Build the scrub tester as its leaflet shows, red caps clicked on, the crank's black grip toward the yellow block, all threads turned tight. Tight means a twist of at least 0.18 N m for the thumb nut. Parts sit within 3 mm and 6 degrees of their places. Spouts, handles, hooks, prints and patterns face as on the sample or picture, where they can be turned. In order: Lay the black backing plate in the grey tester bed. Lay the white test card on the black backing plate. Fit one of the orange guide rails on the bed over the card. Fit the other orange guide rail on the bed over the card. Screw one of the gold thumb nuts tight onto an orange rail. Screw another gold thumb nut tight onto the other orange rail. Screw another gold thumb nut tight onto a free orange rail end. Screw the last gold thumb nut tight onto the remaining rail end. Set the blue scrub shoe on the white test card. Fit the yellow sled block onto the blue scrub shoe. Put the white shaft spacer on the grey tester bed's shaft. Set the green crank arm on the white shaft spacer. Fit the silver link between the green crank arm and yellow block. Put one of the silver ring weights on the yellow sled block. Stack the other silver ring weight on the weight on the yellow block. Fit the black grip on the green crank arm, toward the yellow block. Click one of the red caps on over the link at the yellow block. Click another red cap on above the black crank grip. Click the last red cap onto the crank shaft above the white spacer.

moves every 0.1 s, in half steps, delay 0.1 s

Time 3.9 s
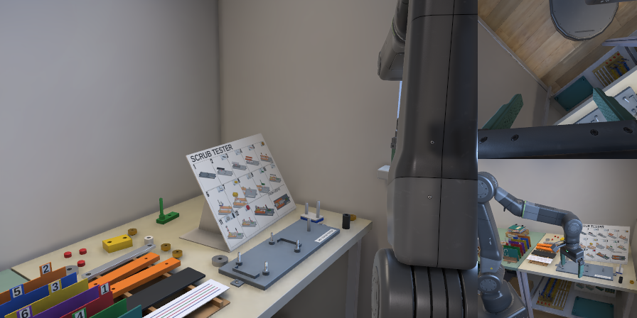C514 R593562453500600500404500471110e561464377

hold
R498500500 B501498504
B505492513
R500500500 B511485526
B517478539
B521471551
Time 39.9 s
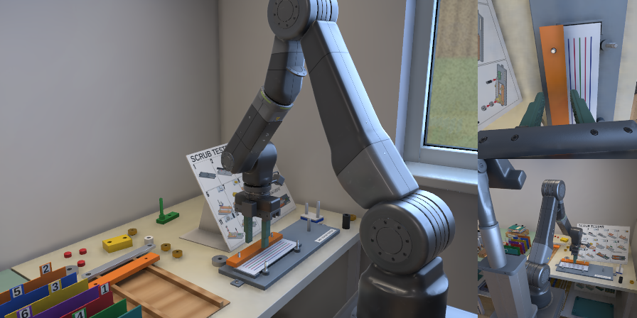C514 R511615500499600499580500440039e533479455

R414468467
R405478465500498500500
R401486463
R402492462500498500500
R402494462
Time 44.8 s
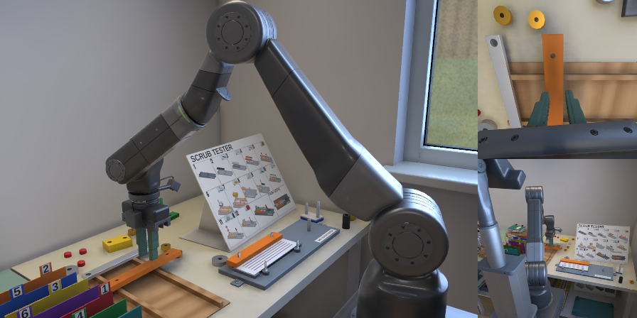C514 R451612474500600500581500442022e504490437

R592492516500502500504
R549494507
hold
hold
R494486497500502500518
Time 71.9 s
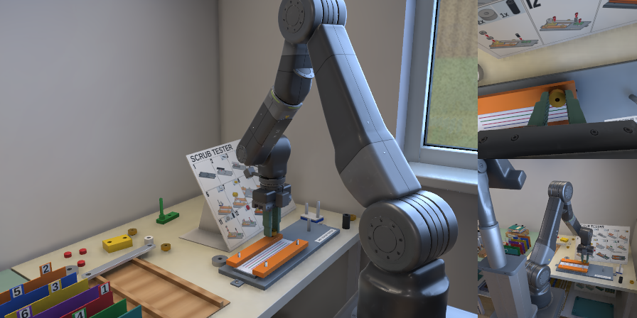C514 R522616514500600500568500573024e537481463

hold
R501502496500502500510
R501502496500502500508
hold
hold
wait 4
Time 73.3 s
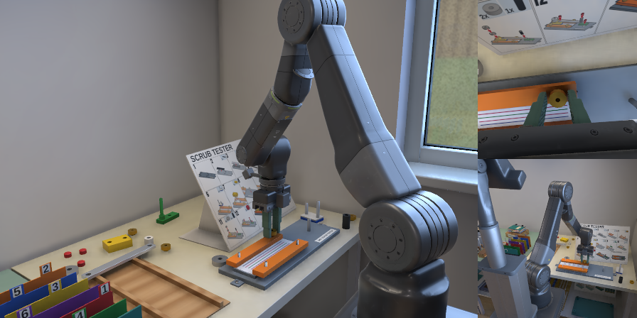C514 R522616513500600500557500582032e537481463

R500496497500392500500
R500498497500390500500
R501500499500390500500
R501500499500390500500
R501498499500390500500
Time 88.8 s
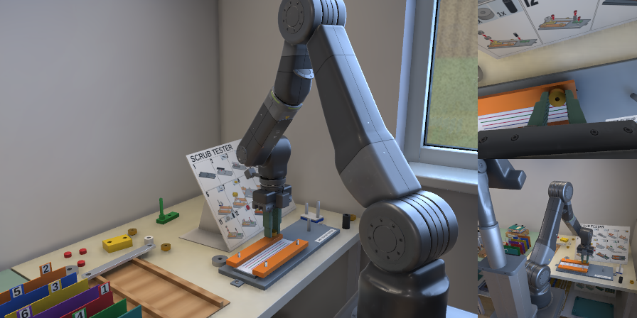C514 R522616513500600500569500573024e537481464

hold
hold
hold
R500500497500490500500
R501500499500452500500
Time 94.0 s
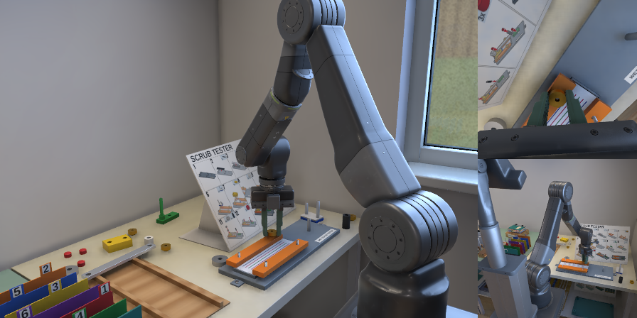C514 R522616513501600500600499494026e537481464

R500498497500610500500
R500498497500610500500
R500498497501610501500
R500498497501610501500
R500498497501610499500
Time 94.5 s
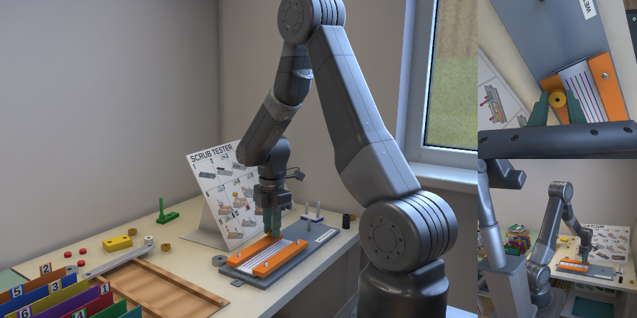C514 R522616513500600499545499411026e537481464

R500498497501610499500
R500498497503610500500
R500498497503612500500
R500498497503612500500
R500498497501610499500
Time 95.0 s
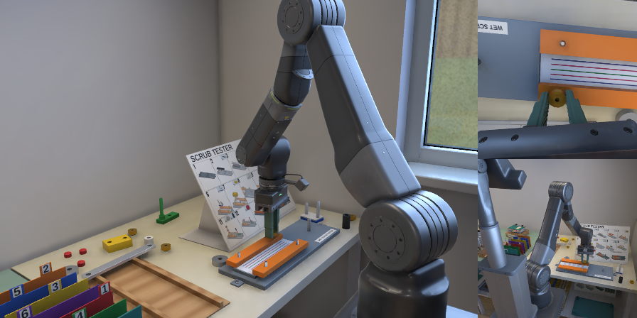C514 R522616513500600499445500416026e537481464

R500498497501610499500
R500498497501610499500
R500498497501610499500
R500498497501610499500
R500498497501610499500
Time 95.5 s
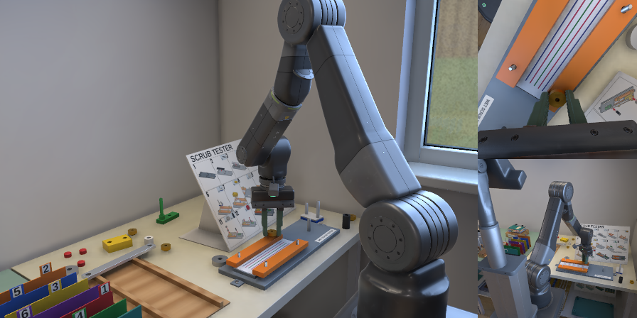C514 R522617514500600499400500505026e537481464

R500498497501610499500
R500498497501610499500
R500498497501610499500
R500498497500610497500
R500498497500610500500
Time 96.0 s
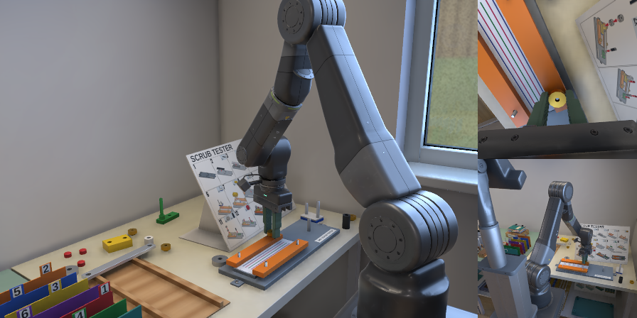C514 R522617514500600500454500589026e537481464

R500498497500610500500
R500498497500610500500
R500498497500612500500
R500498497500604500500
R500498497500564500500
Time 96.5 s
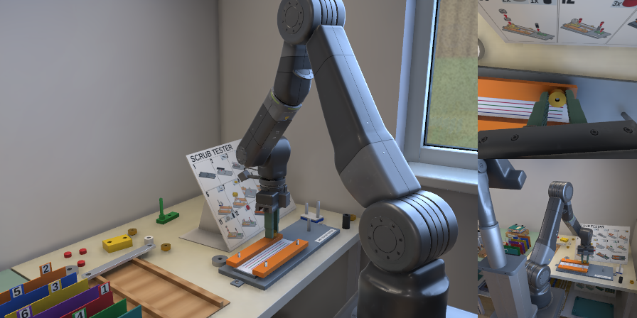C514 R522617513500600500553500585026e537481464

R500498497500522500500
hold
hold
R500498497500500500510
R500498497500500500506
hold
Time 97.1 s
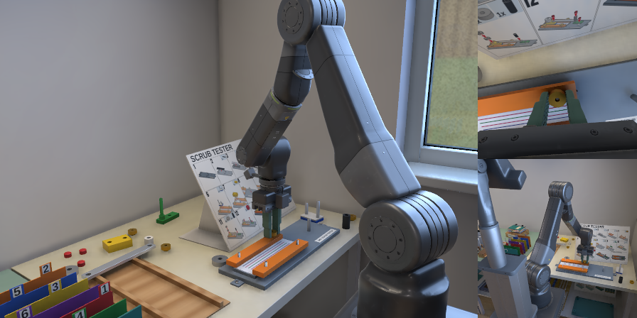C514 R522617513500600500568500573028e537481464

hold
R501498499500476500500
R501498499500432500500
R501498499500400500500
R500500497500392500500
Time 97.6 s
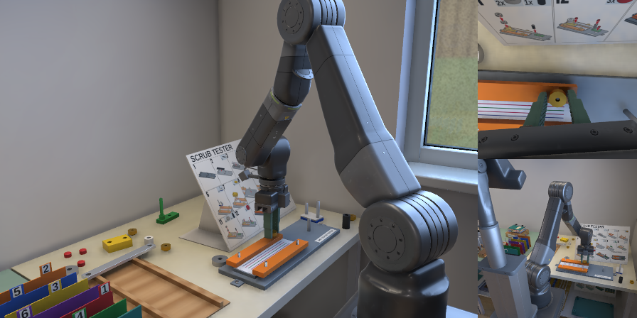C514 R522616513500600500540500592032e537481464

R500500497500392500500
R501498499500390500500
R501498499500390500500
R501498499500392500500
R500498497499392501500
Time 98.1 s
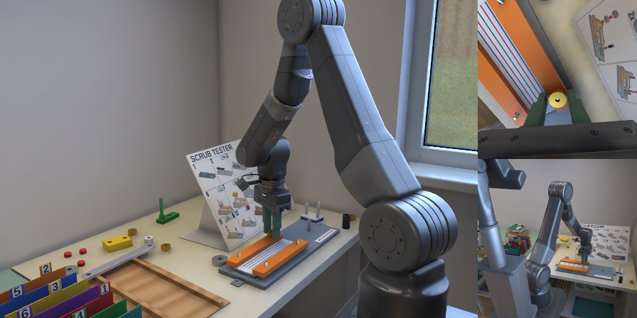C514 R522617513501600500442500581032e537481464

R501498499499390501500
R501500499500390500500
R500500497500392500500
R500498497500392500500
R501498499500392500500
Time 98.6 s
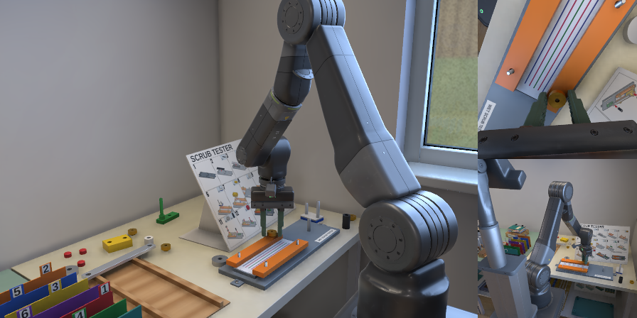C514 R522617513500600500400500492032e537481464

R501498499500390500500
R501498499500390500500
R501498499500392500500
R500498497500392500500
R500500497500390500500
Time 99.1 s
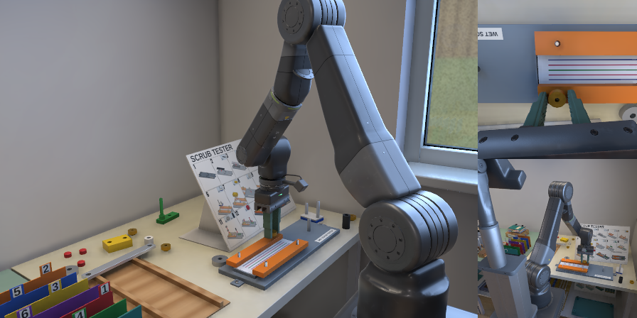C514 R522616513500600500455500410032e537481464

R501500499500390500500
R501498499500392500500
R500498500500392500500
R500498497500390500500
R500498497500390500500
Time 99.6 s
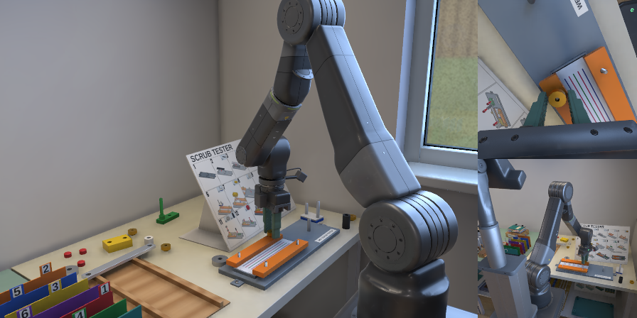C514 R522617513501600500554499416032e537481464

R501498499500392500500
R501498499500392500500
R501500499500390500500
R500498497500390500500
R500498497499416501500
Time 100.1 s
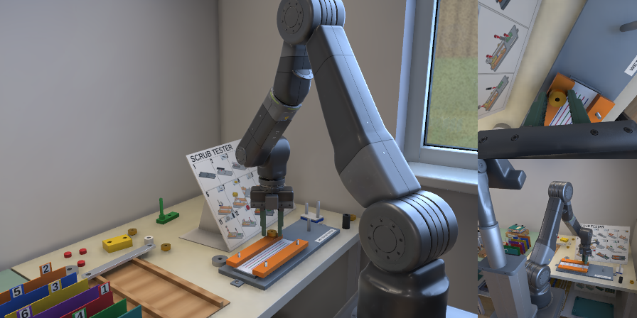C514 R522617513501600500600499504032e537481464

R501498499499460501500
hold
hold
R500498497500500500490
hold
hold
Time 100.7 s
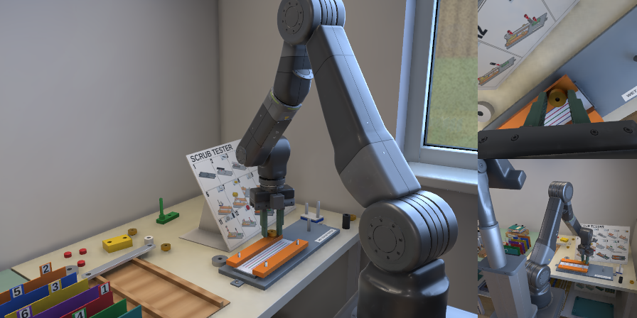C514 R522616513500600499595500531032e537481464

R499500499503500500494
hold
R499500499500502500500
hold
R499500499500500500500
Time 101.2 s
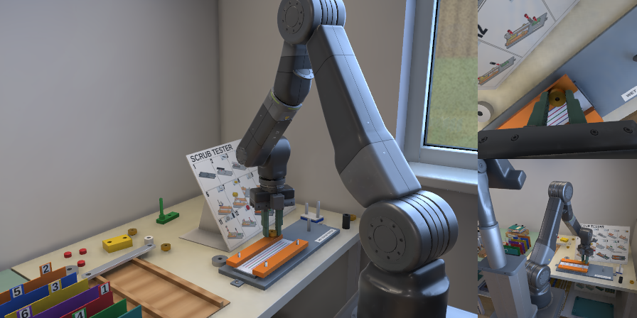C514 R522616513501600500595499531025e537481464

hold
R499500499500524500505
R499500499500568500500
R499500499500598500500
R500500500500610500500
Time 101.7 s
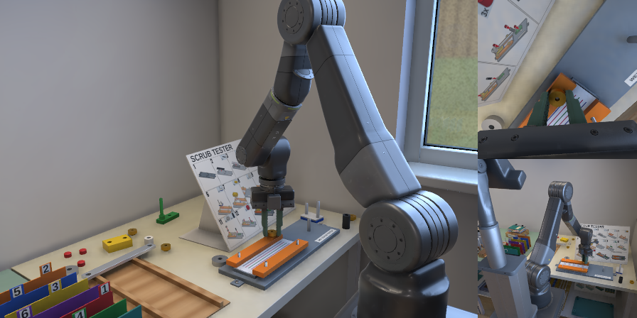C514 R522616513501600500600499499025e537481464

R501500499500612500500
R501500499501610499500
R501500499501608499500
R501500499500608500500
R501500499500610500500
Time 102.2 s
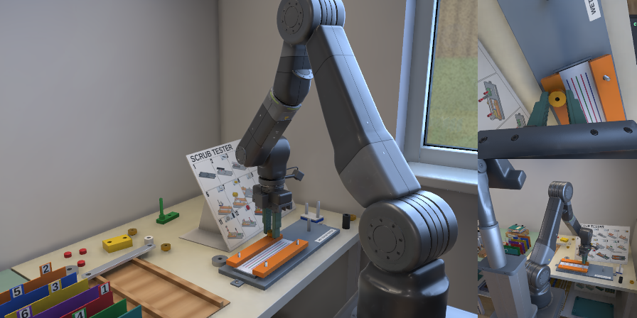C514 R522617513500600500550499414025e537481464

R501500499501610499500
R500500497501608499500
R500500497501608499500
R501500496503608500500
R501500496501608499500
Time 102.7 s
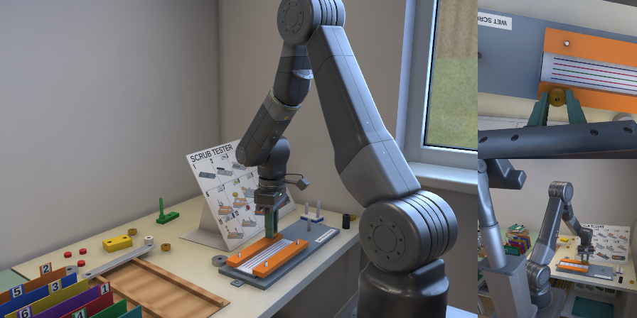C514 R522617514500600499452500412025e537481464

R501500496500610500500
R501500496500610500500
R501500496501608499500
R501500496501608499500
R501500496500608500500
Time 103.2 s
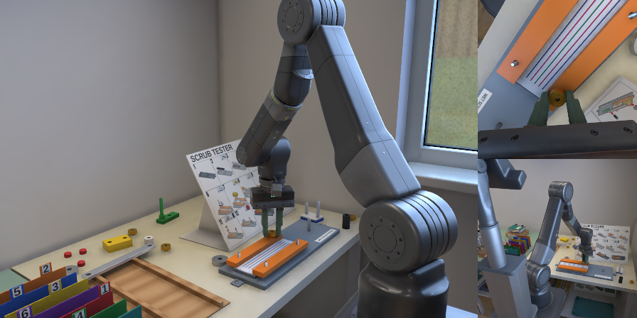C514 R522617514500600500400500496025e537481464

R500500494500608500500
R499500496500610500500
R499500496500610500500
R499500496500610500500
R499500496500612500500
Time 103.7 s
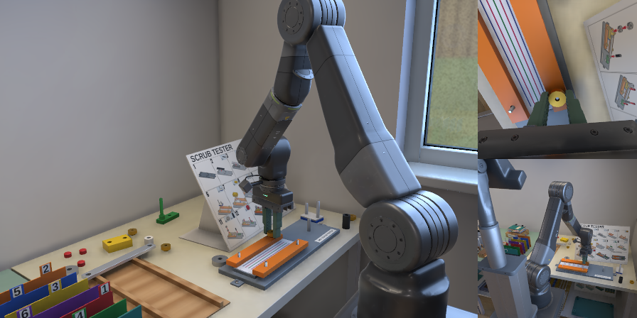C514 R522617513501600500444500583026e537481464

R501500499500588500505
R503498497500544500500
R503498497500512500505
hold
hold
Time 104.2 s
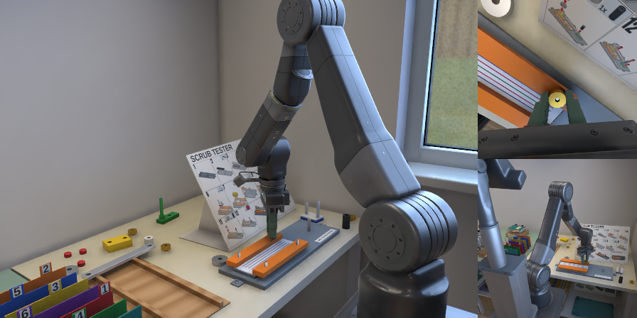C514 R522617513500600500491500600024e537481464

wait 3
R500498497500546500500
R500498497500584500500
R500498497500566500500
R503498497500528500505
hold
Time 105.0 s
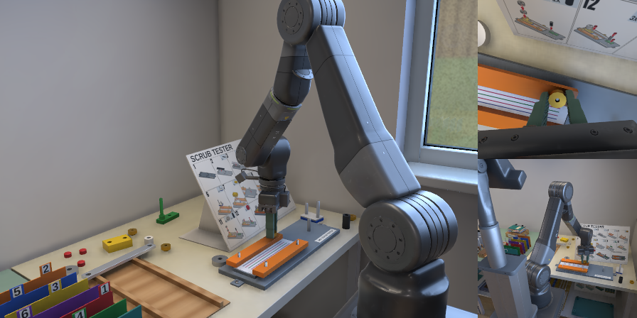C514 R522617514500600500530500595026e537481464

hold
hold
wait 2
R501500496500548500500
R501500496500586500500
R500498497500564500505
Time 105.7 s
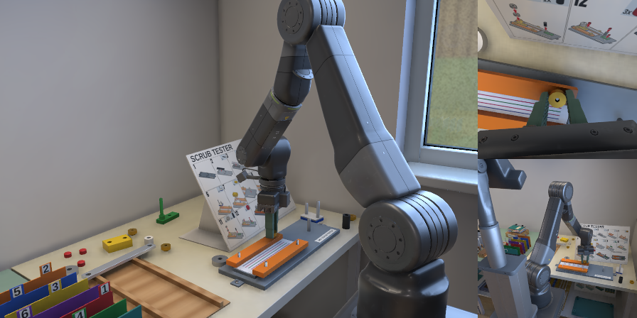C514 R522617514500600500544500590027e537481464

R500498497499524499500
R500498497500506500505
hold
hold
hold
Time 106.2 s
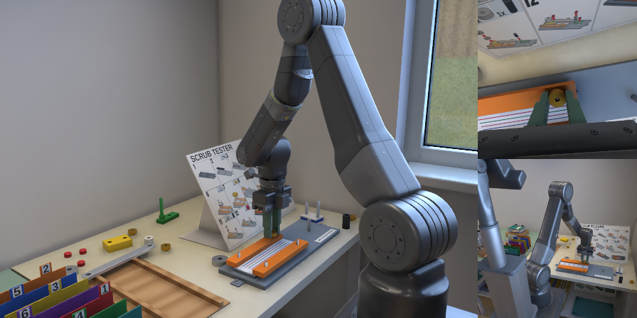C514 R522617513500600500568500573025e537481464

hold
R500498497500498500500
hold
hold
R500498497500498500510
R500498497500498500508
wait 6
R496484496500496500500
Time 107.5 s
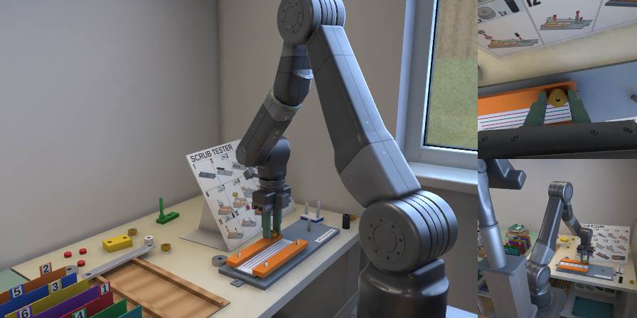C514 R522617513500600500567500574033e537481464

R490470493500492500500
R479470484500482500500
R463478474500470500500
R458486472500464500500
R455490472500464500507
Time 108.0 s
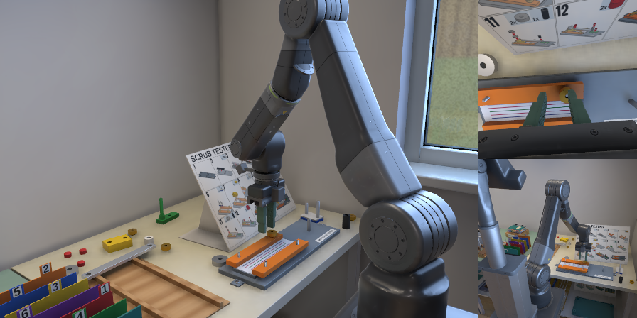C514 R517611510500600500556500583033e537479459

R453492473500462500500
R453492473500462500500
R453492473499462501500
R453492473499464501500
R453494473500464500500
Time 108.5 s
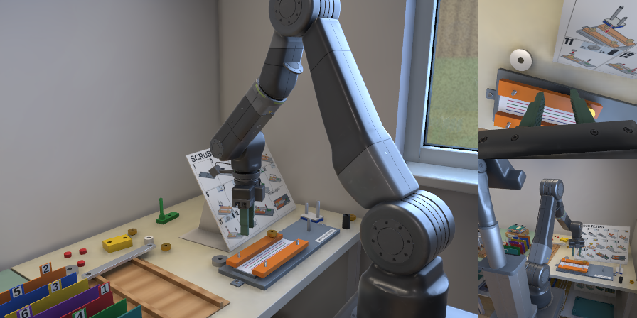C514 R504609503501600500524500597040e532478453

R453494473501462501500
R453494473499462501500
R453494473499464501500
R453496476500464500500
R452496477500462500500
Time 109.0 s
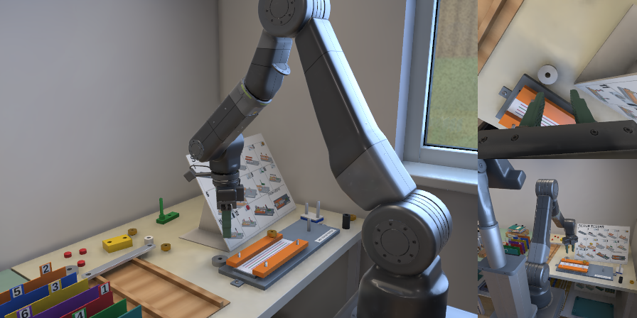C514 R491608496500600500489500599040e527479448

R449498480500462500500
R449498483499464501500
R451500490499464501500
R449504497501462501500
R448508504501462501500
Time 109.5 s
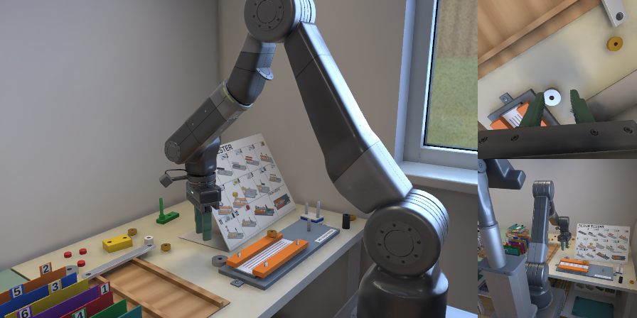C514 R477608492501600500455501589040e520481446

R449508508500462500500
R455512517499464501500
R458514523499464501500
R459516530500462500500
R460516531501462501500
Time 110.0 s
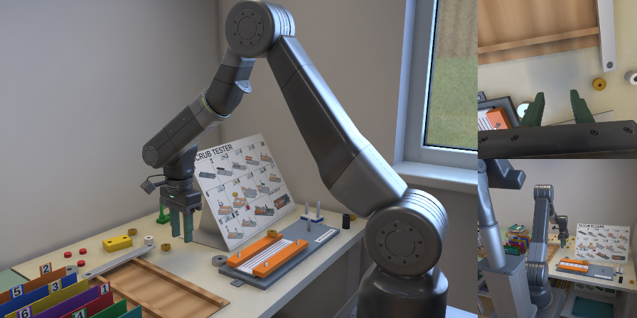C514 R463611495500600500426500567040e511488449

R465518535501464501500
R470518538500464500500
R473518538500464500500
R476516535501466501500
R482514530501472501500
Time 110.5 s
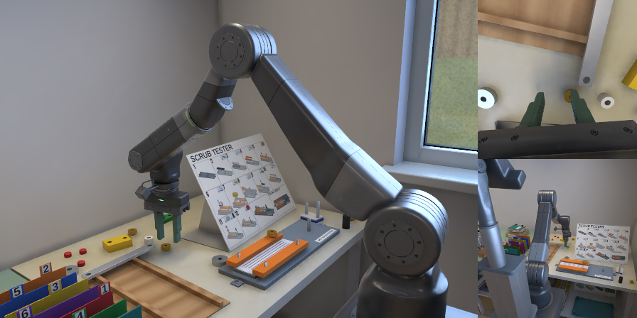C514 R454616505501600500407501537040e504498455

R489510523500480500500
R493504513500490500500
hold
hold
hold
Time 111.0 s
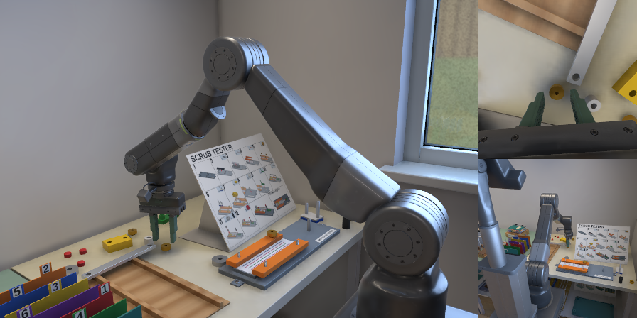C514 R450619511500600500403500522040e501502459

hold
R503498500
hold
R503498500
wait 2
R503514500
R503528500
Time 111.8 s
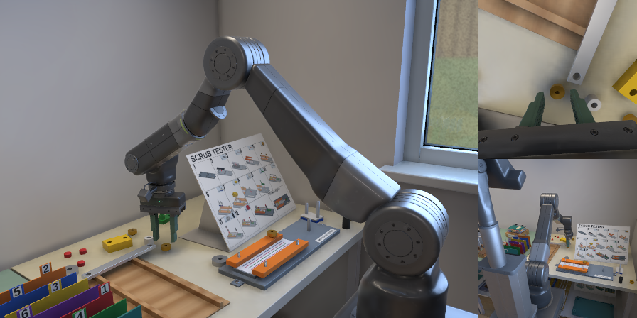C514 R450619511500600500403500522040e501502459

R501530501
R503522500
R501512499
hold
hold
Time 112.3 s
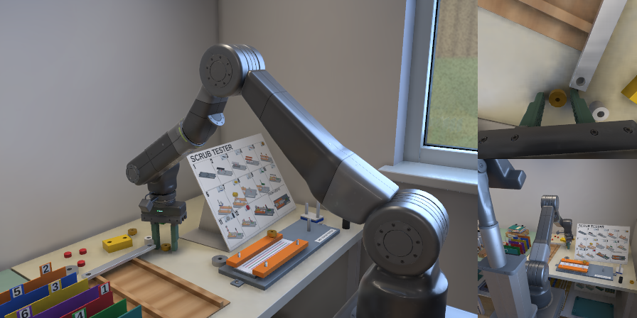C514 R451625511500600500403500522040e499506460

R503498500499500501481
hold
hold
hold
hold
